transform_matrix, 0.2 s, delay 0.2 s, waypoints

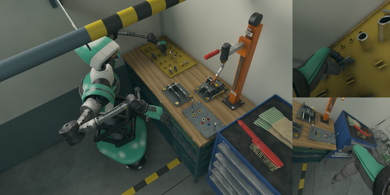R 420 -355 278, 0 0 -100, 100 0 0, 96, tips 15 -12 123, 21 106 124, 4 106 125, -13 107 122, -28 104 102. L 473 572 35, 0 0 -100, -85 -52 0, 1, tips 15 -40 124, 24 -56 125, 6 -56 125, -10 -40 63, -21 -39 57. Base. Camera 503 -985 1217, -12 64 -76, 99 1 -15
right matrix: 0.001 1.000 -0.001 0.420 1.000 -0.001 0.000 -0.355 0.000 -0.001 -1.000 0.278; gripper: 0.096; thumb: 0.015 -0.012 0.123; index: 0.021 0.106 0.124; middle: 0.004 0.106 0.125; ring: -0.013 0.107 0.122; little: -0.028 0.104 0.102
left matrix: 0.519 -0.855 0.000 0.473 -0.855 -0.519 0.004 0.572 -0.004 -0.002 -1.000 0.035; gripper: 0.001; thumb: 0.015 -0.040 0.124; index: 0.024 -0.056 0.125; middle: 0.006 -0.056 0.125; ring: -0.010 -0.040 0.063; little: -0.021 -0.039 0.057
base: 0.000 0.000 0.000

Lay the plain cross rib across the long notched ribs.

right matrix: 0.001 1.000 0.000 0.420 1.000 -0.001 0.001 -0.355 0.001 0.000 -1.000 0.278
left matrix: 0.511 -0.859 -0.007 0.473 -0.859 -0.511 0.001 0.572 -0.004 0.006 -1.000 0.050; gripper: 0.000; thumb: 0.017 -0.058 0.117; index: 0.022 -0.045 0.121; middle: 0.005 -0.046 0.121; ring: -0.010 -0.040 0.059; little: -0.020 -0.039 0.055
base: 0.000 0.000 -0.001
